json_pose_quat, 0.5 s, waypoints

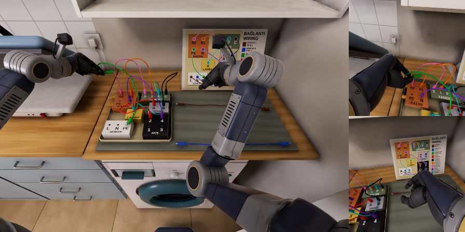R 574 -103 1114, 27 56 -79, 90 -43 1, 12, tips 15 28 124, 15 67 126, 6 44 74, -10 40 66, -21 39 60. L 648 290 1114, 38 -55 -75, -89 -44 -13, 0, tips 17 -38 125, 17 -50 125, 6 -45 66, -10 -42 58, -22 -41 53. Base. Head 0 48. Camera 113 2 1454, 67 0 -75, 0 -100 0
{"right": {"position": [0.574, -0.103, 1.114], "rotation": [0.173, -0.797, -0.507, -0.278], "gripper": 0.012, "thumb": [0.015, 0.028, 0.124], "index": [0.015, 0.067, 0.126], "middle": [0.006, 0.044, 0.074], "ring": [-0.010, 0.040, 0.066], "little": [-0.021, 0.039, 0.060]}, "left": {"position": [0.648, 0.290, 1.114], "rotation": [0.133, 0.782, -0.512, 0.330], "gripper": 0.000, "thumb": [0.017, -0.038, 0.125], "index": [0.017, -0.050, 0.125], "middle": [0.006, -0.045, 0.066], "ring": [-0.010, -0.042, 0.058], "little": [-0.022, -0.041, 0.053]}, "base": [0.000, 0.000, 0.000], "head": [0.000, 0.839]}

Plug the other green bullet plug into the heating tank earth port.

{"right": {"position": [0.573, -0.104, 1.114], "gripper": 0.014, "index": [0.015, 0.068, 0.126], "little": [-0.021, 0.039, 0.059]}, "left": {"position": [0.642, 0.272, 1.185], "rotation": [0.109, 0.763, -0.516, 0.373], "thumb": [0.015, -0.045, 0.122], "index": [0.018, -0.045, 0.123], "middle": [0.006, -0.044, 0.067], "ring": [-0.010, -0.042, 0.059]}, "base": [0.001, 0.001, -0.001]}
